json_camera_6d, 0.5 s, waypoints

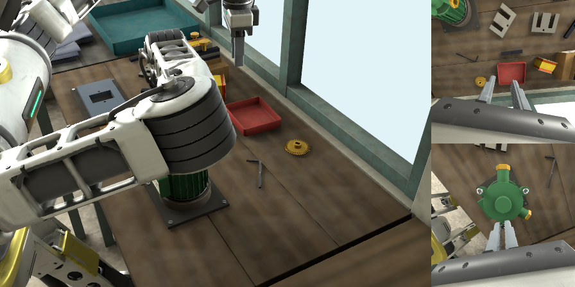R -74 14 843, 3 79 61, 99 -12 12, 9. L 50 -200 1026, 3 80 60, -12 -60 79, 34. Base. Camera 679, -3 -80 -60
{"right": {"position": [-0.074, 0.014, 0.843], "rotation": [-0.167, -0.598, 0.784, 0.986, -0.123, 0.117], "gripper": 0.009}, "left": {"position": [0.050, -0.200, 1.026], "rotation": [-0.992, 0.096, -0.081, -0.123, -0.595, 0.794], "gripper": 0.034}, "base": [0.000, 0.000, 0.000]}

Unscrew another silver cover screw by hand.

{"right": {"position": [-0.073, 0.014, 0.841], "rotation": [-0.976, -0.105, 0.191, 0.215, -0.596, 0.774], "gripper": 0.000}, "left": {"position": [0.050, -0.200, 1.025], "rotation": [-0.992, 0.097, -0.080, -0.123, -0.596, 0.794], "gripper": 0.034}, "base": [0.000, 0.000, 0.000]}
